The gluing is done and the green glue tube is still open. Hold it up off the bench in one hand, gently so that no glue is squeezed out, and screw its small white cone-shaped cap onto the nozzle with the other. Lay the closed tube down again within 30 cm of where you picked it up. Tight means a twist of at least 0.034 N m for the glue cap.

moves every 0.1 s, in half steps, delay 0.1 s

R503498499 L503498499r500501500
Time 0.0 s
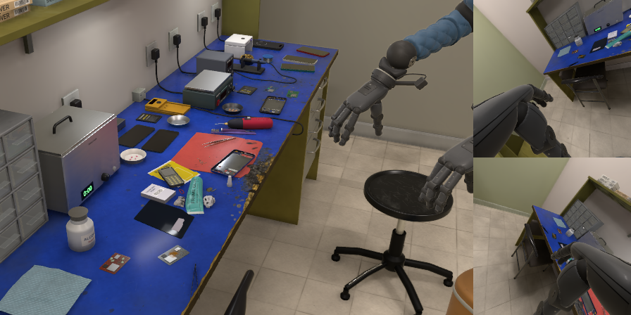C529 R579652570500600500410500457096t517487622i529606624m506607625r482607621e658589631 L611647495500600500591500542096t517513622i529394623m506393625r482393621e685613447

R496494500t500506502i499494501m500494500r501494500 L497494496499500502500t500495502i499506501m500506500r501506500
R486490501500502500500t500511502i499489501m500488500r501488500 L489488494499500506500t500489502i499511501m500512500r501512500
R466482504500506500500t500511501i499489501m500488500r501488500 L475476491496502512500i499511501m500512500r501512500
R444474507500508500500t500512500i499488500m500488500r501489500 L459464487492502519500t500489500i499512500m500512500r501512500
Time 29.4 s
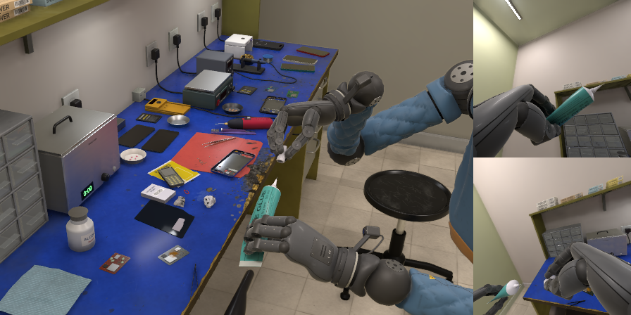C529 R524621486465555424407487533002t516537624i524555625m506556625r487548621e571658564 L511638442419535547551581527009t517467624i525440625m506443624r487447621e636654411

R502498462484498512500t503513496i499491497m500496498
R500502482490496510500t502511497 L504496502
R501502494500492521500e503508529
R502500501512484538500
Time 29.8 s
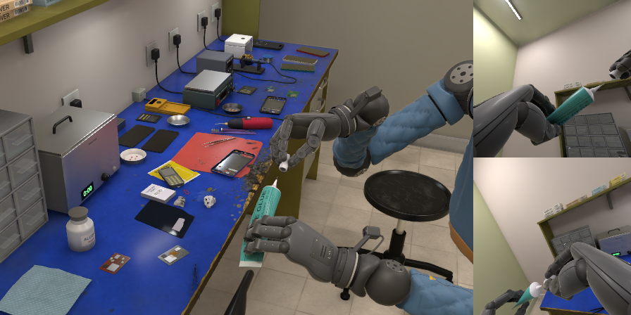C529 R524620476462541417408479532001t517538624i524555626m506556625r487548621e574663561 L511638442419535547551581527009t517467624i525440625m506443624r487447621e636655411

R503500504521474559500t502512496
R504500502526466575500
R503502504528462583500t503514495i499490496m500495498
R503502504529462586500
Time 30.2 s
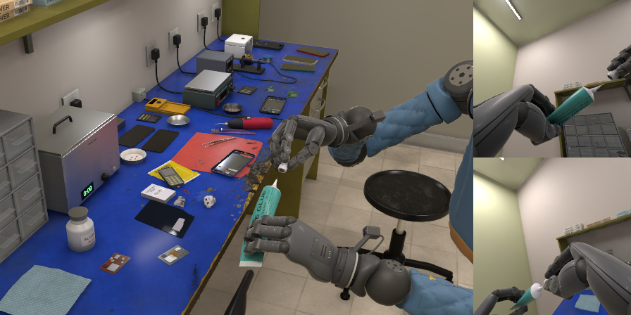C529 R524620475461536416425434507001t517538624i524555626m506556625r487548621e575662581 L511638442419535547551581527009t517467624i525440625m506443624r487447621e636655410

R503502504527462585500
R501500503528460583500
R498500504530462584500
R497498505529462586500 Lt501493498i500504498m500501500
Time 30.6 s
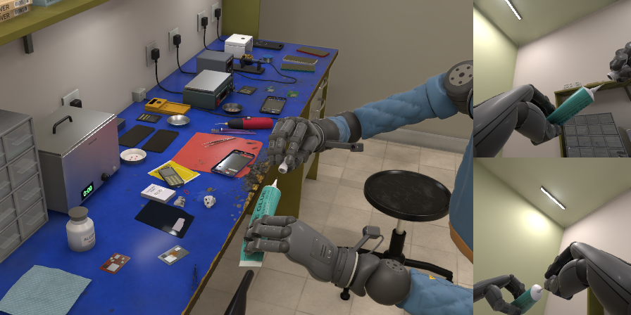C529 R524621476464531412483405474001t517538624i524554625m506556625r487548621e573652592 L511638442419535547551581527009t517467624i525440625m506443624r487447621e636655411

R498498504529462586500e470450484
R499496502528462583500
R500498500531462582500
R502496501530462584500
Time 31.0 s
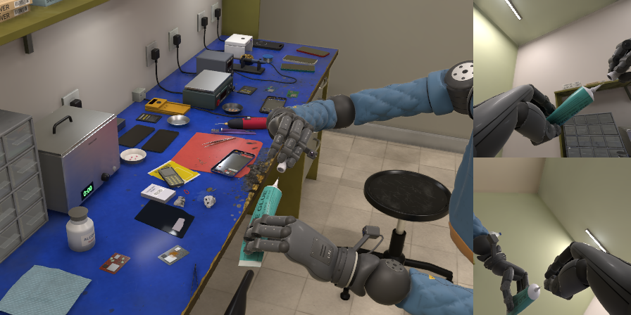C529 R523621477471529409551424459001t517538624i524554625m506556625r487548621e566640587 L510639442419535547551581527009t517467624i525440624m506443625r487447621e636655411

R502494501530462584500
R502494501531462582500
R502494501531462582500
R503494499531462582500
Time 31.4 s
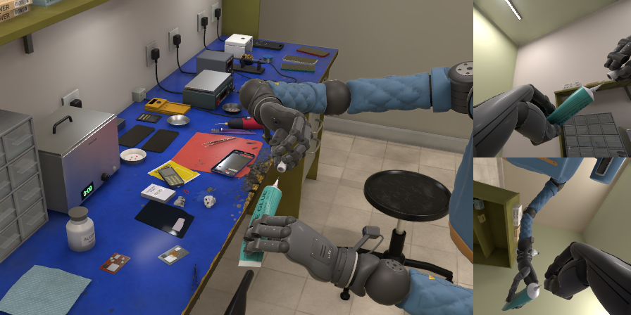C529 R523621477477533408594482470001t517538624i524554625m506556625r487548621e560625576 L510639442419535547551581527009t517467624i525440624m506443625r487447621e636655411

R503492499530462584500
R503492499530462584500
R504492497530464584500
R504492497530464584500
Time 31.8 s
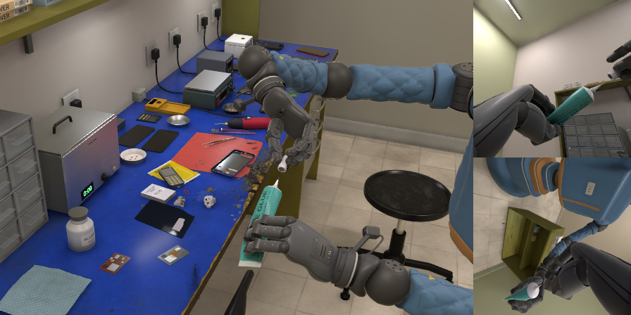C529 R522621477480539410591540497001t517538624i524554625m506556625r487548621e559614570 L511639442419535547551581527009t517467624i525440624m506443625r487447621e636655410

R504492497531464582500
R504494497529464581500
R505494498528464583500
R504494500527464580500
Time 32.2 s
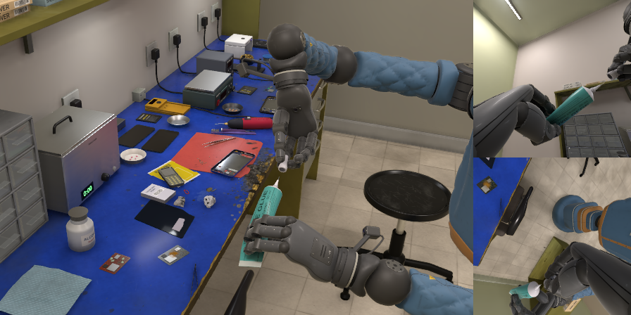C529 R522620476477546414537586536001t517538624i524554625m506556625r487548621e560603569 L511639442419535547551581527009t517467624i525440624m506443625r487447621e636655410

R505494498523470567500
R505496498516480547500t501513495m500495497
R504496500507490524500
hold
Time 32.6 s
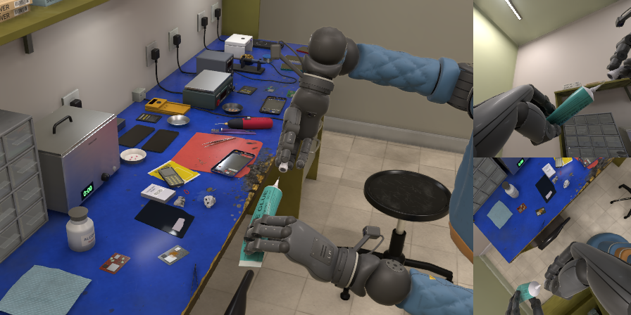C529 R523619476473548416489585552001t516538623i524554625m506556625r487548621e561600571 L511638442419535547551581527009t517467624i525440624m506443625r487447621e636655411

Rt502511497i499491497
Rt502509497i499492497m500496498
hold
hold
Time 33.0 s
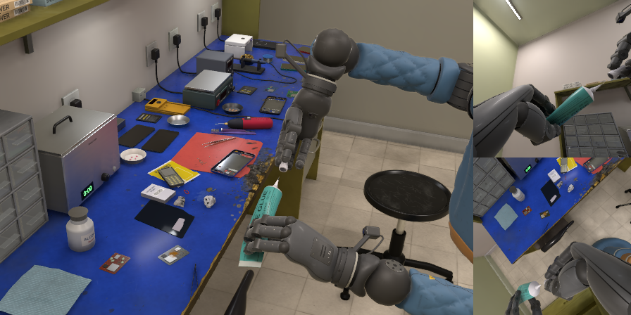C529 R523619476473547416488585552001t516537624i524554625m506556624r487548621e561600571 L511639442419535547551581527009t517467624i525440624m506443625r487447621e636655411

R502498501i499493497
R502500501
hold
hold
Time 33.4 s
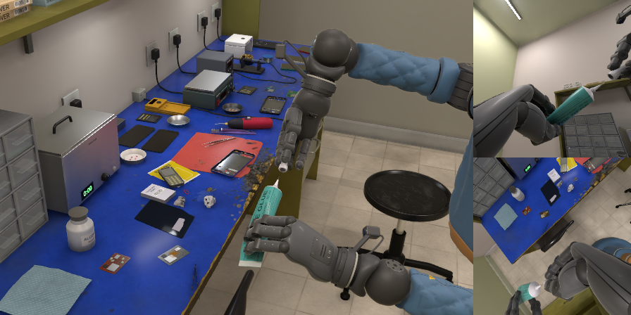C529 R523620476473547416488585552001t516537623i524554625m506556624r487548621e561600571 L511638442419535547551581527009t517467624i525440624m506443625r487447621e636655410

hold
R501500494501506503500
R500504487503510504500
R499508481503510504500
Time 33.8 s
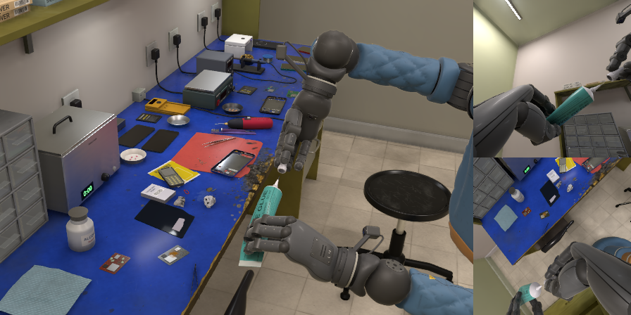C529 R522620475469548418489584553001t516537623i524554625m506556624r487548621e561600569 L511638442419535547551581527009t517467624i525440624m506443625r487447621e636655410

R496508478502508505500
R495508479501506503500
R496506482
R499506486
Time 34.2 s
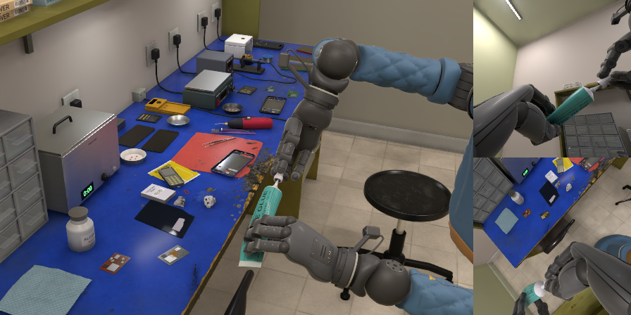C529 R520623470465548420490583554001t516537623i524554625m506556624r487548621e561600564 L511639442419535547551581527009t517467624i525440624m506443625r487447621e636655410

R499504488
R498502490
R499500493t503510497
R500500496
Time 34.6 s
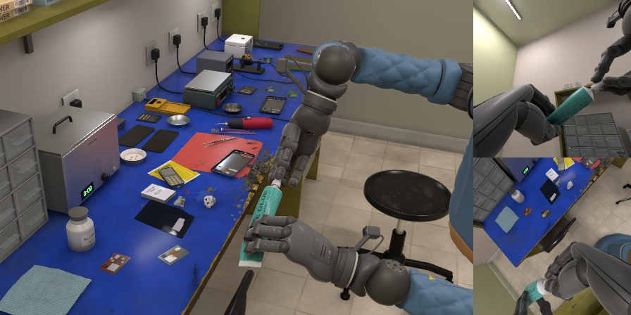C529 R520624468465548420490583554001t516537623i524554625m506556624r487548621e561600562 L511638442419535547551581527009t517467624i525440624m506443625r487447621e636654410

hold
Lt500493498i500503499r500502499
hold
R504498502499500497500
R502498501492508482500
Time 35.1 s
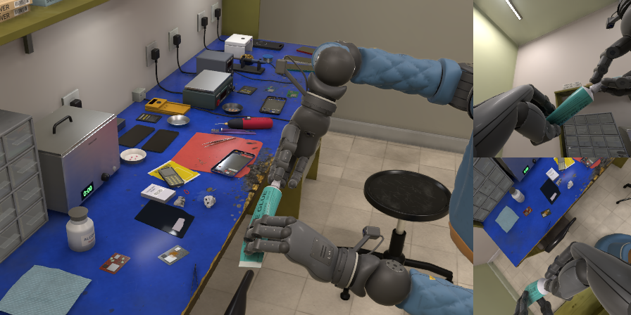C529 R519624468465548420490584554002t517537623i524554625m506556624r487548621e561600562 L511639442419535547551581527009t516467624i525440624m506443625r487447621e636655410

R502498501484518462500
R501500503477528438500
R501500503470536420500t502512497i499492497m500496498
R501502503466540414500t503513496i499491497
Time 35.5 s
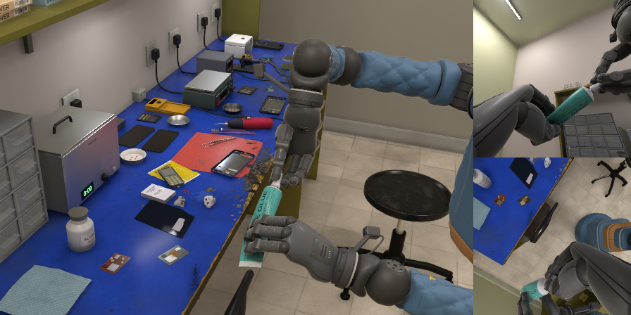C529 R519624468470548418539585536001t517537624i524554625m506556624r487548621e560604559 L511639442419535547551581527009t516467624i525440624m506443625r487447621e636655410

R502502501466540414500t503514496i499490497m500495498
R504500502466538414500
R504502502466538414500i499490496
R504502502466540414500
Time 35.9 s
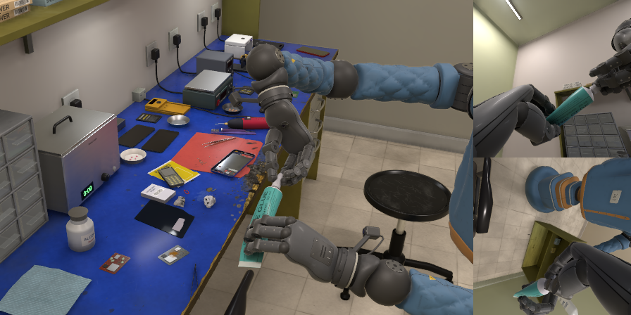C529 R519625468476545414590544498001t517538624i524554626m506556625r487548621e559614559 L511639442419535547551581527009t516467624i525440624m506443625r487447621e636654410

R506502501465540413500
R506502501465540413500 Lt502493499i500503500
R506502501466540414500
R507500499466540414500
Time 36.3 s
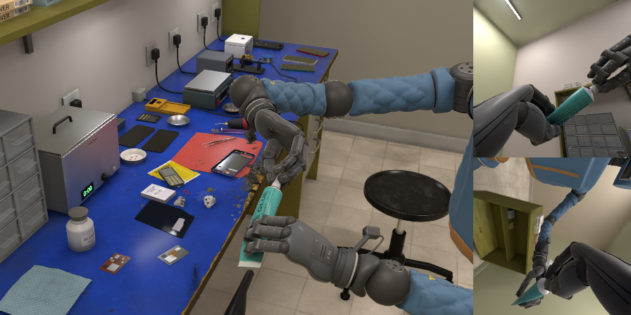C529 R520625468477539411593483468001t517538624i524554625m506556624r487548621e560626565 L511639442419535547551581527009t516467624i525440625m506443625r487447621e636654410

R510500498465540413500
R511498497465540413500
R509498496466540414500
R509496496466540414500
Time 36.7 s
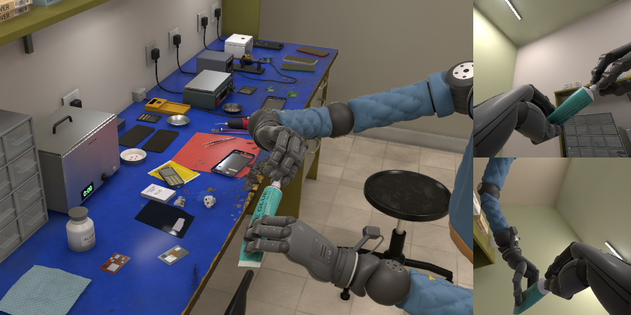C529 R520625468473533409548423458001t517538624i524554625m506556624r487548621e565645576 L511638442419535547551581527009t516467624i525440625m506443625r487447621e636655410

R509496496466540416500
R510496494466540416500
R509494496466542414500
R509492496466542414500
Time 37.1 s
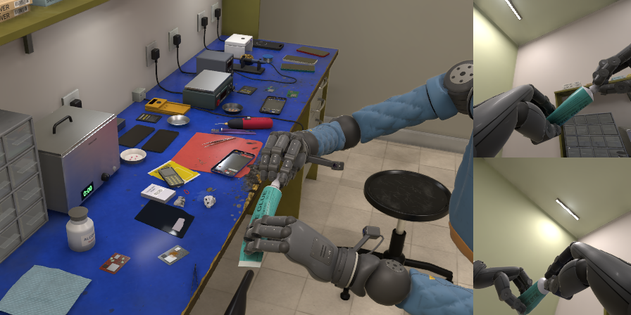C529 R520625468465530411468407482001t517538624i524554625m506556625r487548621e573658582 L511638442419535547551581527009t516467624i525440625m506443625r487447621e636655411

R508492493466540414500
R507494495466540414500
R507492495467540412500
R506492497467540412500
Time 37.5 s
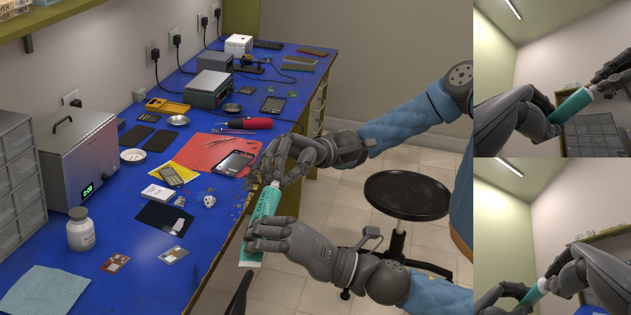C529 R520625467460533415416449520001t517538624i524554625m506556625r487548621e577666566 L511639442419535547551581527009t516467624i525440625m506443625r487447621e636655411

R505490496469540418500e507490381
R505492496475532432500e487464418
R505492498482524452500e476456456
R504494500491514475500e484470480
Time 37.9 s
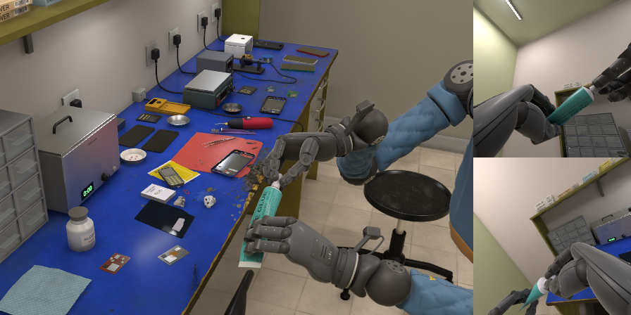C529 R520624467458538417410499544001t517538624i524554625m506556625r487548621e577663550 L511639442419535547551581527009t516467624i525440625m506443625r487447621e636655411

hold
hold
R503494499502500501500
hold
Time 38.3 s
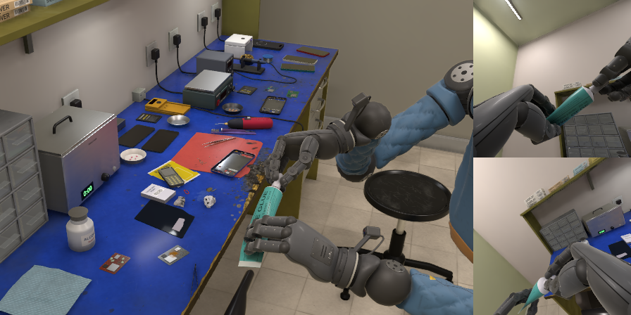C529 R521624467458539418413506548001t517538624i524554625m506556625r487548621e574660548 L511638442419535547551581527009t516467624i525440625m506443625r487447621e636655411

Rt501510497i499493497m500496498 Lt502491497i500504498m500502499
Rt500503499i500498499m500499499 Lt502490497i500505498m500503499
Rt500499500i500501500m500501500r500501500
Rt500499500i500501500m500501500r500502500 Lt502490497
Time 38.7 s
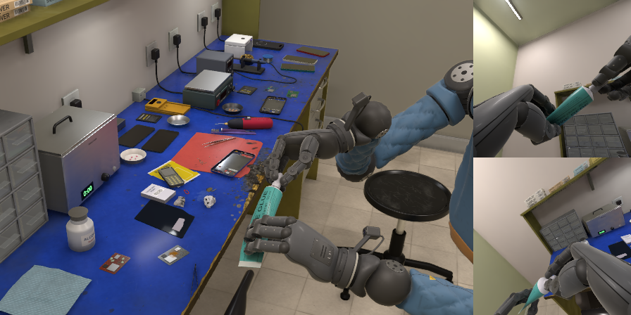C529 R521624467458539418413506548003t516537624i524555625m506557625r487548621e574659548 L511639442419535547551581527008t516467624i525440624m506443625r487447621e636655411

Rt500498500i500501500m500502500r500503500
Rt500498500i500502500m500503500r500503500
Rt500494500i501506499m500506500r499507500
R504498502t500493500i501511499m500509500r499514501
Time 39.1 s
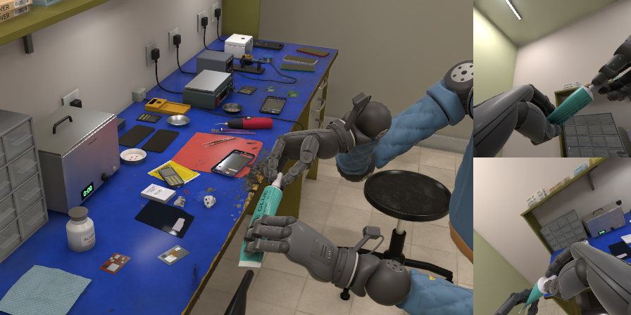C529 R521624467458539418413506548009t516534624i524558625m506560625r487552621e574659548 L511638442419535547551581527008t517467624i525440624m506444625r487447621e636655411

Rt500495500r499511500
Ri500504500m500502500r499508500
R502496501501498503500i500499500m500498500
R502498501508492520500
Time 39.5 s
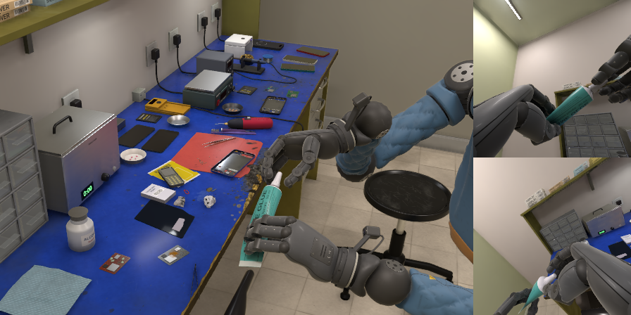C529 R521624467458539418412505548020t516529624i525566625m506565625r486564621e574660548 L511638442419535547551581527008t517467624i525440624m506444625r487448621e636655411

R504498502515482540500i500498500
R504498502523472560500
R504500502528464579500e494504605
R504502502533460588500
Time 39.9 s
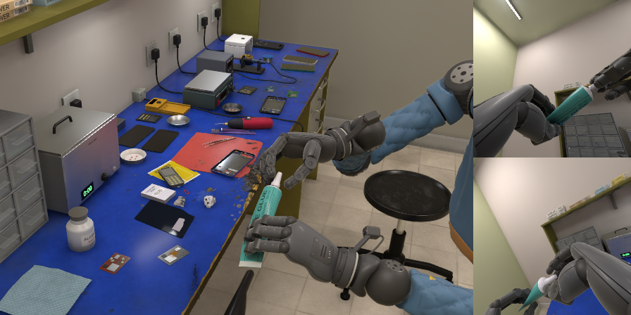C529 R521624467458535417411468532019t516529624i525564625m506564624r486564621e574662558 L511638442419535547551581527008t517467624i525440624m506444625r487448621e636655411

R504500505533458588500
R505500503534460586500
R503500504532460585500
R501500503531460582500
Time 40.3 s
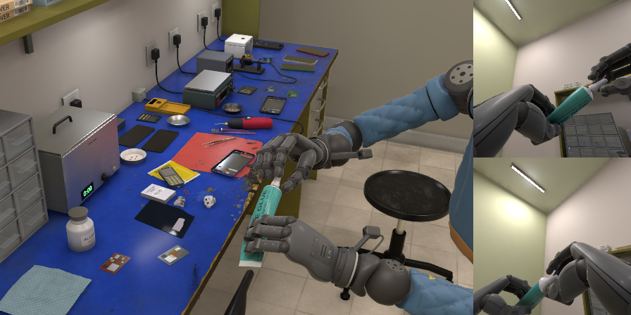C529 R521625467462530413448415493019t516529624i525564625m506564624r486564621e573659579 L511638442419535547551581527008t517467624i525440624m506444625r487448621e636655411

R499502502530462580500
R499502502532462580500
R501500503531462582500
R501496503530460584500
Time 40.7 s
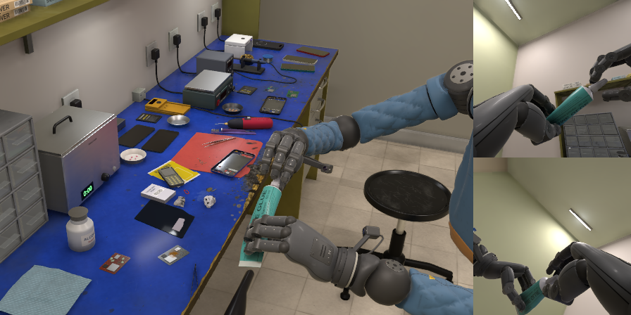C529 R521626468470531410522410462019t516529624i525564625m506564624r486564621e570654579 L511639442419535547551581527008t517467624i525440624m506444625r487448621e636655411

R502496501534460586500
R502496501535460587500
R502496501535460587500
R502494501535458587500
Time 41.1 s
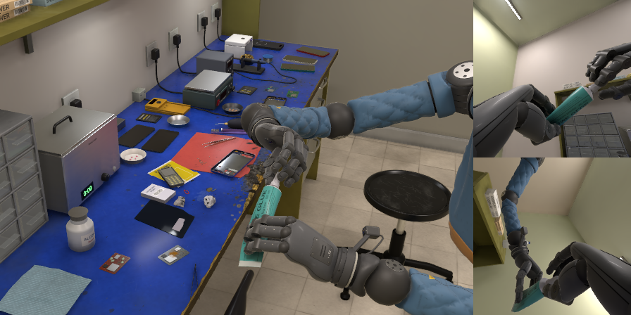C529 R520626468475535410581457461019t516529624i525564625m506564624r486564621e562638569 L511638442419535547551581527008t517467624i525440624m506444625r487448621e636655411

R502494501535458587500
R503494499535460587500
R504494500534462586500
R504492502534462586500
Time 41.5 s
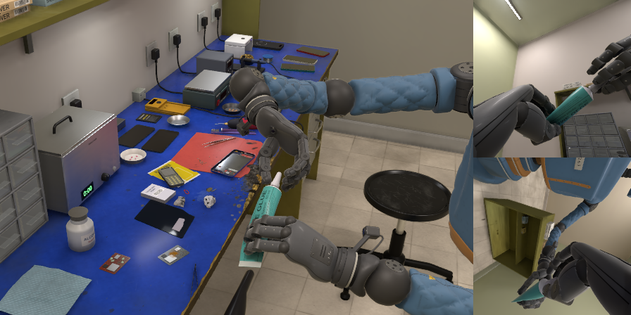C529 R519626468477543413596527488019t516529624i525564625m506564624r486564621e559620559 L511639442419535547551581527008t517467624i525440624m506444625r487448621e636655411

R503492499535460587500
R504492497535460587500
R504492497534460586500
R504494500533462588500
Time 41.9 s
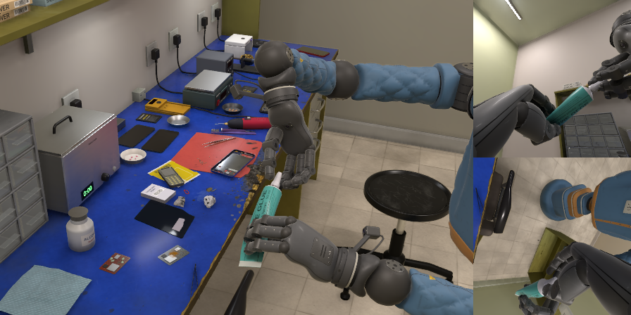C529 R519625468472548417556579527019t516529624i525564625m506564624r486564621e560608557 L511638442419535547551581527008t517467624i525440624m506444625r487448621e636655411

R504494500533462588500
R505494498530466575500
R505496498523474555500
R504496500512484533500
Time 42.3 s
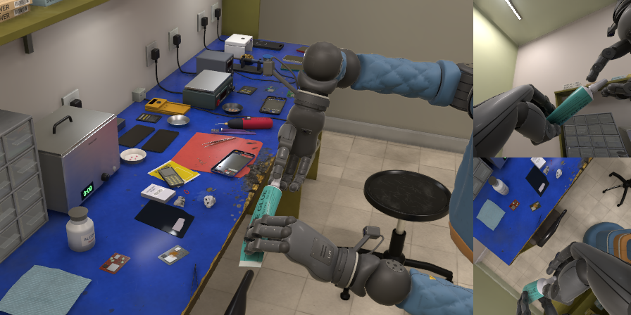C529 R520624467466548419501586551019t516529624i525564625m506564624r486564621e560604560 L511638442419535547551581527008t517467624i525440624m506444625r487448621e636655411

R502496501504494514500
R502498501
hold
R504498500
hold
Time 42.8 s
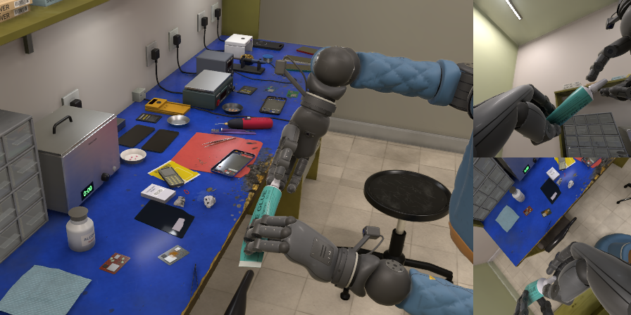C529 R520624467465548419490584554019t516529624i525564625m506564624r486564621e560603561 L511638442419535547551581527008t517467624i525440624m506444625r487448621e636655411

hold
L504496502
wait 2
Rt500502500r500499500
Rt500506500i500495500m500495500r501494500
hold
Rt500506500i500495500m500495500r501494500
Rt500506500i500495500m500495500r501494500
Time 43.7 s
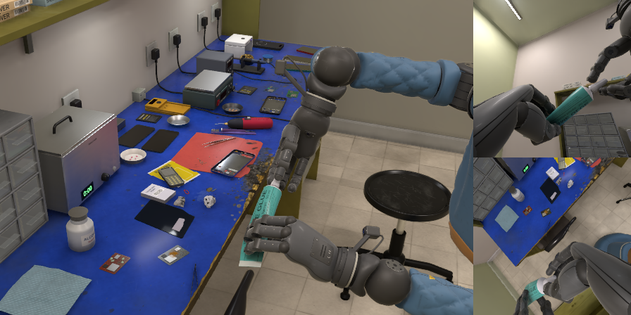C529 R520624467465548419490584554010t516534624i525560625m506560625r486559621e560603561 L511639442419535547551581527008t517467624i525440624m506444625r487448621e636655411

Rt500506500i500495500m500495500r501494500 Lt500490497
Rt501501500i500499500m500495500r500494499
Rt501506498i500497499m500499499
Rt502514495i499493497m500498498
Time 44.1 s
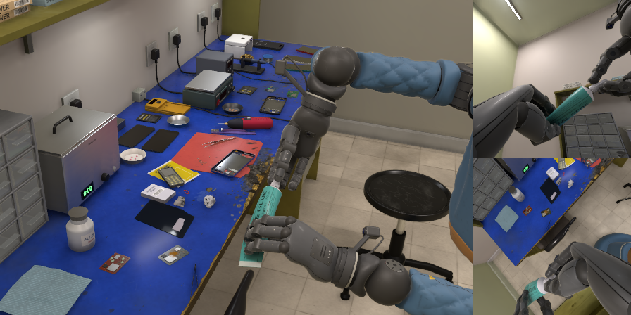C529 R520624467465548419490584554005t516535625i524558625m506556625r487552621e560603561 L511639442419535547551581527008t516467624i525440624m506444625r487448621e636655411

Rt502520492i499489496m500497497
Rt502515495i499491497m500496498
R502498501497506489500m500495498
R502498501490514472500
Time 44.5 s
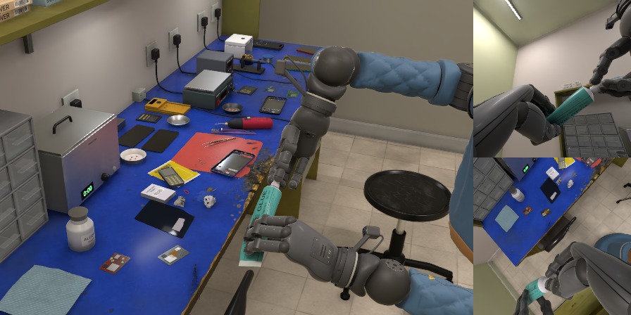C529 R520624467465548419491584553002t516539623i524557625m506557624r487551621e560603560 L511639442419535547551581527008t516467624i525440624m506444625r487447621e636655411

R501498503481524451500t502514495i499491496
R501500503471532430500
R501502503468536420500t503517494i499490496m500494497
R501502503467538417500t503518493i499489496m500493497
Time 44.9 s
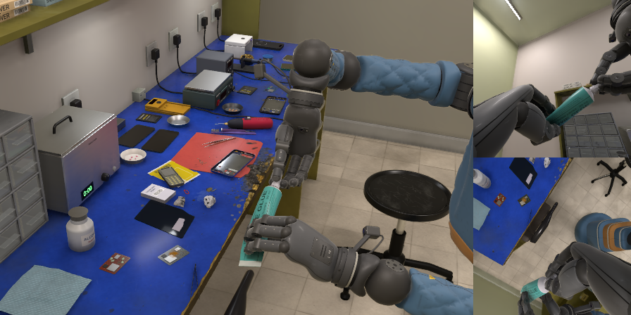C529 R519624468469548418530587540002t516539623i524557624m506557625r487551621e560606558 L511639442419535547551581527008t516467624i525440624m506444625r487447621e636655411

R503500504467538417500t503519493 Lt502490497i500504499m500503498
R503500504467538417500
R504502502469538418500
R506502501468536420500
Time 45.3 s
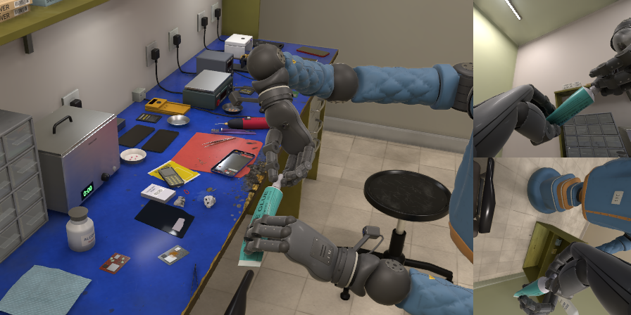C529 R519625468475545414589546499001t516539623i524557625m506557625r487551621e559616558 L511639442419535547551581527008t516467624i525440624m506444624r487447621e636655411

R506502501466538419500
R505502503467538417500
R506500501467538417500
R507498499468538420500
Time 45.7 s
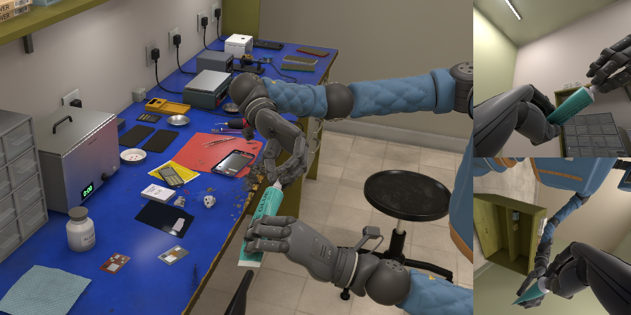C529 R520626468477539411593480468001t516539623i524557625m506557625r487551621e561633566 L511639442419535547551581527008t516467624i525441624m506444624r487447621e636655411

R509498500468538420500
R510498498466538419500
R511498497466538419500
R509496496467538417500
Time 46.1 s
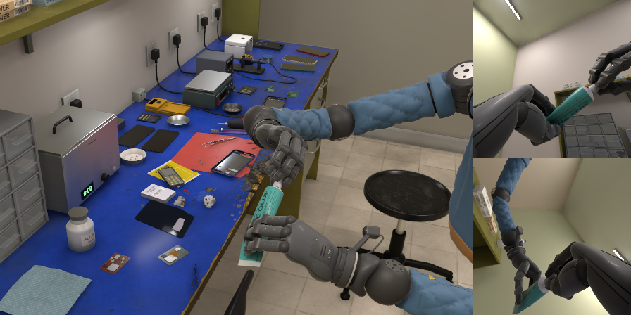C529 R520626468474533409556429458001t516539623i524557625m506557625r487551621e566647574 L511638443419535547551581527008t516467624i525440625m506444624r487447621e636655411

R509496496468538420500
R509494496469538422500
R509492496469538422500t504518493m500492496
R508492498469536422500
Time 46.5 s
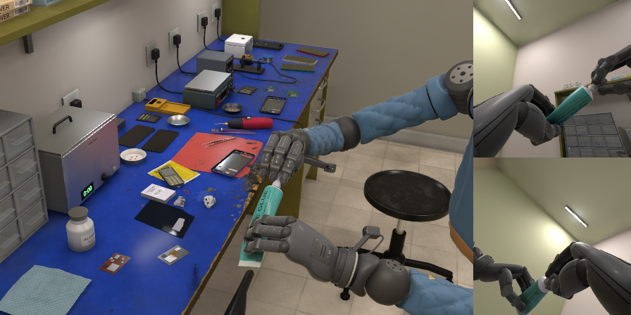C529 R521625467467530410490405472001t516539623i524557625m506557625r487551621e572657582 L511638442419535547551581527008t516467624i525440625m506444624r487447621e636655411

R508492498470536420500
R506494497468538420500 L503496499
R506492497469538418500
R505492496469538418500
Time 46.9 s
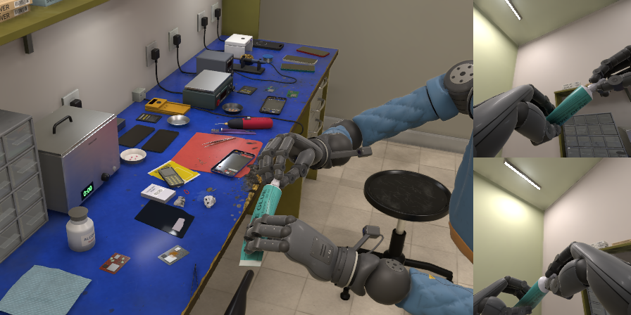C529 R521625467460531414426433510001t516539623i524556624m506558625r487551621e573661573 L511638442419535547551581527008t517467624i525440625m506444624r487448621e636654411

R505490496473534427500e502506403
R506492497478526443500m500490495e501494421
R504492500486518463500
R504494502495508484500
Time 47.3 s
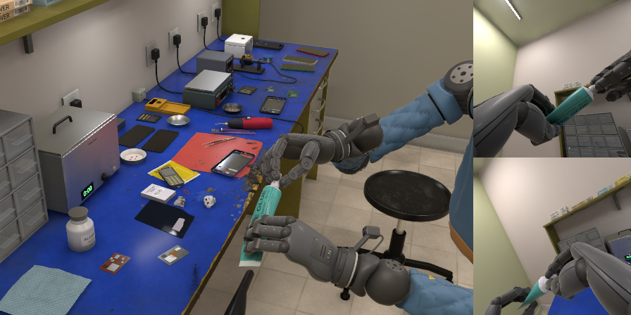C529 R521624467458536417409481537000t514540623i524554624m506558625r487551621e574661557 L511638442419535547551581527008t516466624i525440625m506443624r487447621e636654411

R502496501t507518493i499492497
hold
R503496499500500500500
R503496499498504495500
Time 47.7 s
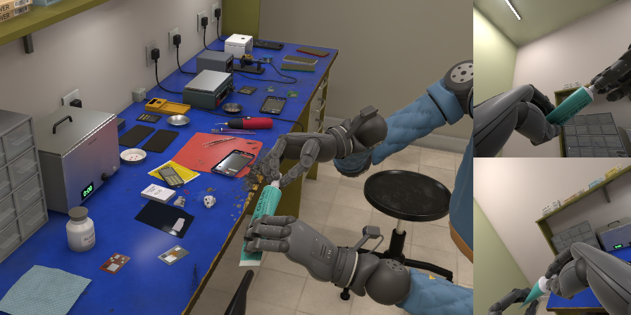C529 R521624467458537417409485539000t514540623i524554624m506558625r487551621e574661556 L511638442419535547552581527008t516466623i525440625m506443624r487447621e636654411

R502496501494508486500
R502496501492510477500
R502496501491510475500e497488471
R504496502491510479500e492484482
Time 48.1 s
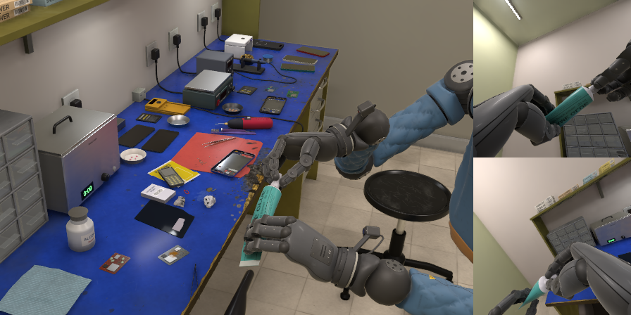C529 R521624467458539418411499545000t514540623i524554624m506558625r487551621e574659550 L511638442419536547552581527008t516466623i525440625m506443624r487446621e636654411

R502496501 Lt502491498m500503499r500504498
Rt508518493i499493497m500489494
hold
hold
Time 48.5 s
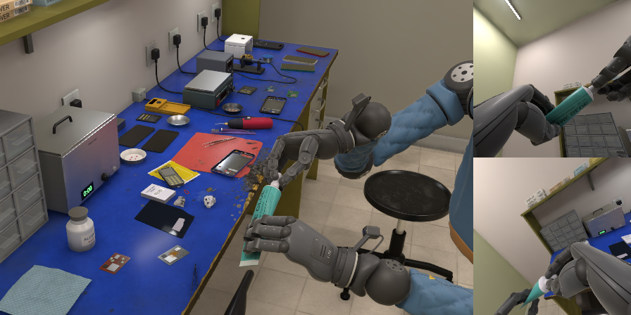C529 R520624467458539418412506548000t514540623i524554624m506558625r487551621e573658549 L511638442419536547552581527009t516466624i525440625m506443625r487446621e636654410

R504498502t505510497i500496499m500494498
Rt500501500i500499500m500499500
Rt500499500i500501500m500501500r500501500
Rt500499500i500501500m500501500r500502500
R502496501t501499500i500503500m500502500r500503500
